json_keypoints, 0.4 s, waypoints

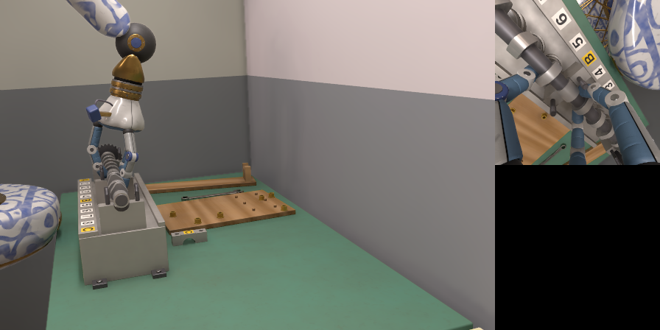R 334 -33 134, -29 1 -96, -38 92 13, 54, tips 0 -59 146, 5 6 147, -32 19 147. Base. Camera 306 -1027 353, 29 93 -22, 95 -30 -4
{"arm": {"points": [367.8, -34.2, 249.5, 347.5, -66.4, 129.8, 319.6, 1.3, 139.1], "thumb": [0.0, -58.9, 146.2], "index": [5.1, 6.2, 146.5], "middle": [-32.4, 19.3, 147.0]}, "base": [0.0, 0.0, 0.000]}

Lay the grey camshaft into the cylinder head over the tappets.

{"arm": {"points": [367.3, -34.1, 247.5, 344.5, -58.2, 128.7, 322.7, -5.3, 136.1], "thumb": [0.0, -34.9, 144.2], "index": [-16.8, -9.2, 127.7], "middle": [-7.0, 4.2, 135.8]}}
